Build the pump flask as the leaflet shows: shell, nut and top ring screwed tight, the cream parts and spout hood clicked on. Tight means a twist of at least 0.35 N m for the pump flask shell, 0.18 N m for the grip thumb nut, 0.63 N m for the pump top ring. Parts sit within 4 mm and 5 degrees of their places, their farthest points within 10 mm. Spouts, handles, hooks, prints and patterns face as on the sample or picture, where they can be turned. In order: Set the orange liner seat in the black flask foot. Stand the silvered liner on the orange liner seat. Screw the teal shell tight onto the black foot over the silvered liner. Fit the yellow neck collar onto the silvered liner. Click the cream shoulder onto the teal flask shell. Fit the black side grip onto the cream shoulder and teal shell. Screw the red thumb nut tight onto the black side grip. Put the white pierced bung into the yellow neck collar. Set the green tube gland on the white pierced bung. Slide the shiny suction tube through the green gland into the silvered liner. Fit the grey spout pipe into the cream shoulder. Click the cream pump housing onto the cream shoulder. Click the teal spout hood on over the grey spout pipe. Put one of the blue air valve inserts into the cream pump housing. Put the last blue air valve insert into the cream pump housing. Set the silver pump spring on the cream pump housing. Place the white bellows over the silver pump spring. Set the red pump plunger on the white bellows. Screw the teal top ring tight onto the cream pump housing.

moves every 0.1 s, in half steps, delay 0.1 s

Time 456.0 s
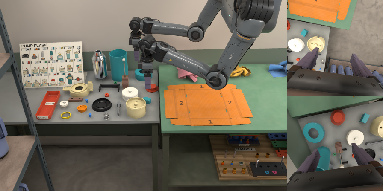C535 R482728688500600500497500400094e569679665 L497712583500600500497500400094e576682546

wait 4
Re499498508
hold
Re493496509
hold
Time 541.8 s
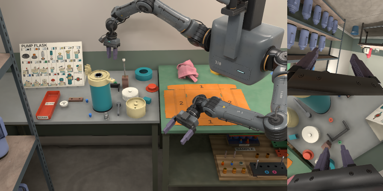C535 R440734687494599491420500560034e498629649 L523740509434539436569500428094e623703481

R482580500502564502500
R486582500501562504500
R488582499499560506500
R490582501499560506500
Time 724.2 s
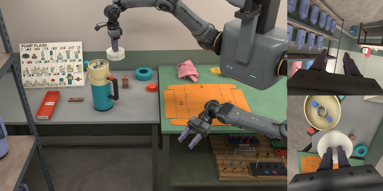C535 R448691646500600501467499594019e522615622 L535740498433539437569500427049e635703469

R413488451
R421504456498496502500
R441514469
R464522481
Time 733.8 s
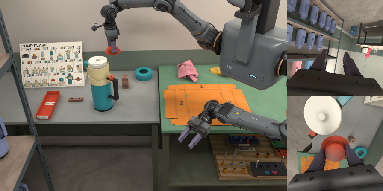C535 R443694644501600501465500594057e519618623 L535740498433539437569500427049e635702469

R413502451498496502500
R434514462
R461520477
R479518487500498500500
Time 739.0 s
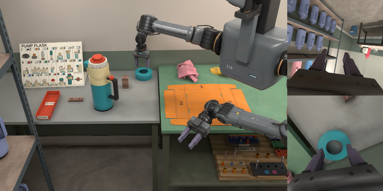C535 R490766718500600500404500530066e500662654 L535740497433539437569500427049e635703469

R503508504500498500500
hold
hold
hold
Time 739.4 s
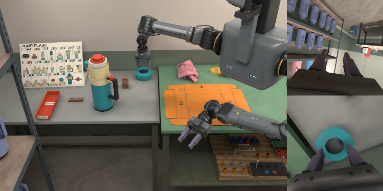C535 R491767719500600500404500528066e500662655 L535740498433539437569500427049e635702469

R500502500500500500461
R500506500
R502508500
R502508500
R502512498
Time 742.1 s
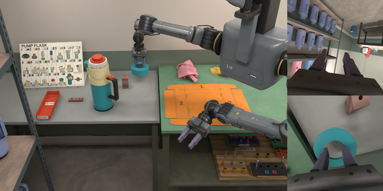C535 R482755709500600500400500508039e499656643 L535740497433539437569500427049e635702469

R452418446500470500500e508456449
R452418446500470500500e517440458
R452418446500470500500e521438464
R454418446498468500500e526436473
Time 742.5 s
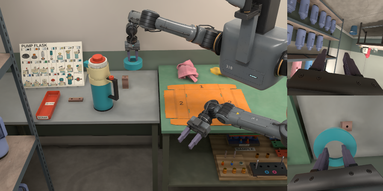C535 R472736696500600500401500485039e502644632 L535740498433539437569500427049e635703469

R453418444498468500500e529438477
R452418446500470500500e532438482
R452418446500470500500e532446488
R455420444500470500500e531452496
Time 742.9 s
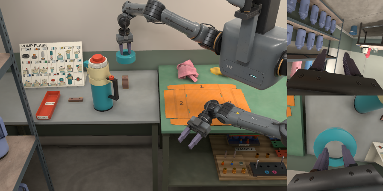C535 R461718684499600500408499461039e509631628 L535740497433539437569500427049e635702469

R454420446500468498500e532454504
R452418446500468500500e529460514
R452418446500470500500e529462524
R453418444500470500500e524468533
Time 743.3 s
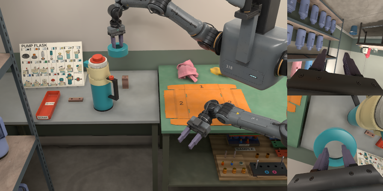C535 R451699672500600500420500440039e516621630 L535740497433539437569500427049e635703469

R453420442498470500500e515480542
R451430438498468500500e510490546
R448444429500466500500e501504542
R448470417500466500500
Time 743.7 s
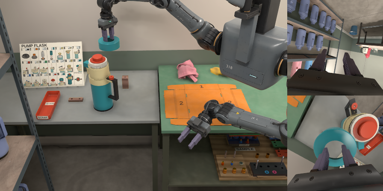C535 R440683657500600500437500422039e518619640 L535740498433539437569500427049e635703469

R449492411500468500500
R456508418500472500500
R464516431498476502500
R474516450498484502500
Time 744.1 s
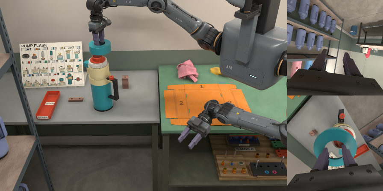C535 R430684639500600500456500410039e511627640 L535740497433539437569500427049e635703469

R482510468500490500500
R490504483500494500500
hold
R500500500
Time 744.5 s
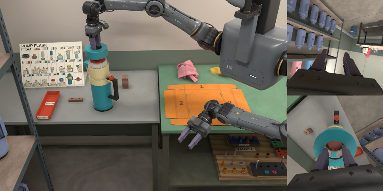C535 R427685635500600500461500408039e510630639 L535740498433539437569500427049e635703469

hold
hold
R500512500
R502524500
R502532500
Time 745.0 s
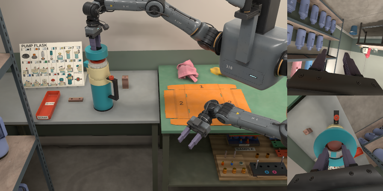C535 R427688635500600500461500408039e509630638 L535740498433539437569500427049e635703469

R500534500
R500532500
R500526500
R500522500
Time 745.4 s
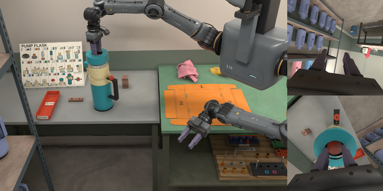C535 R428695635500600500461500408039e508632634 L535740497433539437569500427049e635703469

R500518500
R500510500
hold
hold
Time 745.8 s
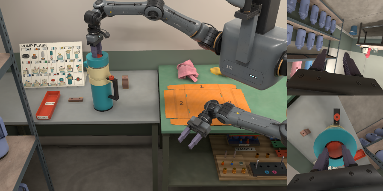C535 R428698635500600500461500408039e508632633 L535740498433539437569500427049e635703469

R500500500500500500490
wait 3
R500498500
hold
hold
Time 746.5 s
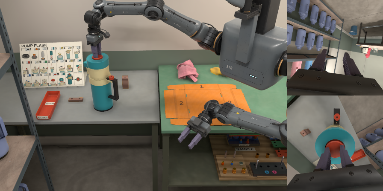C535 R428697635500600500461500408029e508632633 L535740498433539437569500427049e635703469

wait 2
R500496500
R500494500
hold
R500498500
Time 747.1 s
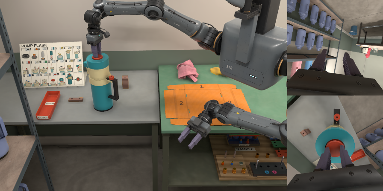C535 R428697635500600500461500408029e508632634 L535740498433539437569500427049e635703469

hold
hold
R500502500500484500540
R500502500500468500540
R500502500500464500540
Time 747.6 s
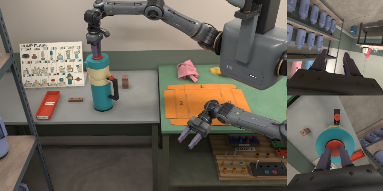C535 R428697635500600500469500405029e507633634 L535740498433539437569500427049e635703469

R500502500500464500540e498502502
R498502500500464500540
R500500500500464500536
R500502500500464500500
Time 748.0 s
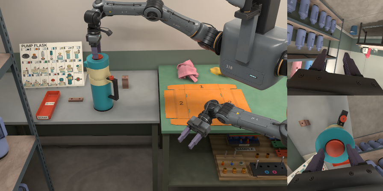C535 R427697635500600500496500400079e506635635 L535740497433539437569500427049e635703469

R500504500500466500500
R502516500500484500500
R502526502500512500500
R500518500500552500500
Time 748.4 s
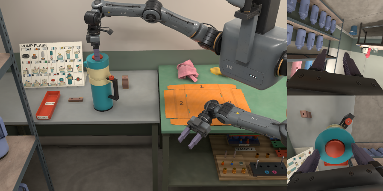C535 R428700635500600500513500401094e505637633 L535740498433539437569500427049e635703469

R500508500500588500500
R502510500498608500500
R502510500498612500500
R500510500500614500500
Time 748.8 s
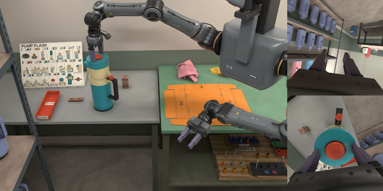C535 R428700635500600500448500414094e509631631 L534740498433539437569500427049e635702469

R500510500500614500500
R502510500500614502500
R502510500500614502500
R502510502500614500500
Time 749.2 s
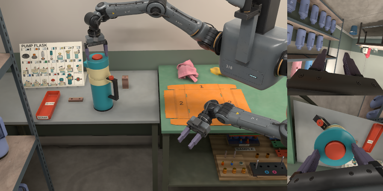C535 R427700635500600500401500483094e512626631 L534740498433539437569500427049e635703469

R502510502500614500500
R502510500500614502500
R502510500500614500500
R502510500500614500500
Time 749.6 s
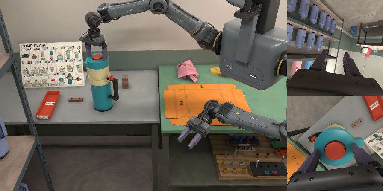C535 R427700635500600500423500564094e514623632 L535740498433539437569500427049e635703469

R504510500500614500500
R504510500500614500500
R502510500500614500500
R502510500500614500500e498502498
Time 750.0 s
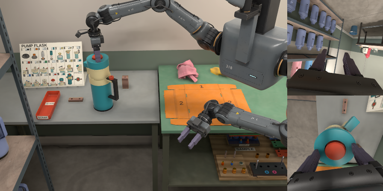C535 R427701635500600500489500599094e515622633 L534740498433539437569500427049e635703469

R504510500500614500500e497502494
R504510500500614500500e498502498
R504510500500614498500e498502500
R504510500500614500500e498502502
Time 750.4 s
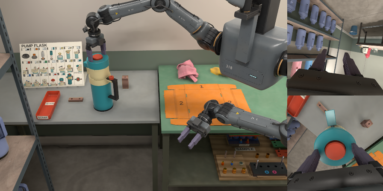C535 R427701635500600500576500565094e515622633 L534740498433539437569500427049e635702469

R504510500500614500500e500502502
R502510500500614500500e498502502
R502510500500614500500e498502500
R502510500500614500500e498502500
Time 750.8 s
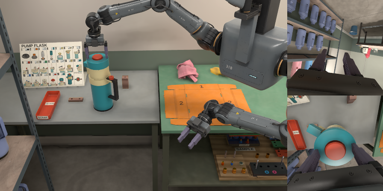C535 R427701635500600500599500484094e515622633 L535740498433539437569500427049e635703469

R502510500500612500500e500500502
R502510500500610500500e499500506
R502510500500604500500e500502504
R502506498500574500500e502500502
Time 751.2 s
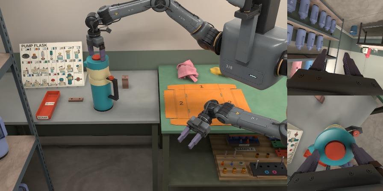C535 R427701635500600500562500421094e515622634 L535740498433539437569500427049e635702469

R502502498500534500500
R500498498500482500500
R500494500500438500500
R500494500500410500500
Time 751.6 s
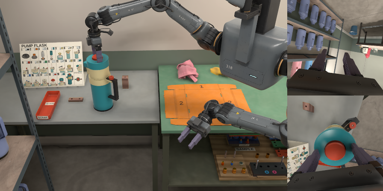C535 R427701635500600500547500412094e515622634 L535740498433539437569500427049e635702469

R500498500498396500500
R500500500498390500500
R500500500500388500500
R500500498500388500500e489516489
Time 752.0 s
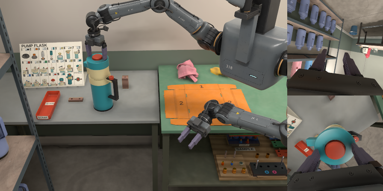C535 R427700635500600500596500473094e514623632 L535740498433539437569500427049e635702469

R500500498500390500500
R500500500500390500500
R500500500500390500500
R500502500500390500500
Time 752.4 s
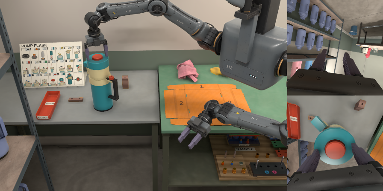C535 R427700635500600500583500556094e511627631 L535740498433539437569500427049e635703469

R500502500498388500500
R500500500498388500500
R500500500500390500500
R500500500500390500500e487522506
